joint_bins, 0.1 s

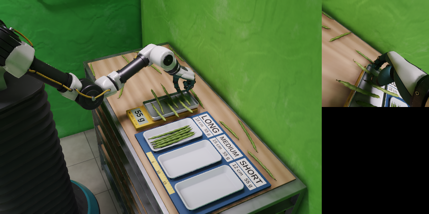R joints 35 15 71 5 -70 16, 613 -384 84, 1 2 -100, 94 -35 0, 21, tips 15 29 124, 23 65 125, 6 65 126, -10 40 66, -21 39 60. Torso joints 428. Base. Camera -278 -1133 966, 54 54 -65, 70 -71 0

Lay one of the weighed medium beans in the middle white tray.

131 128 122 129 126 128 57 128 128 128 128 128 128 128 128 128 128 128 128 128 128 128 128 128 128 128
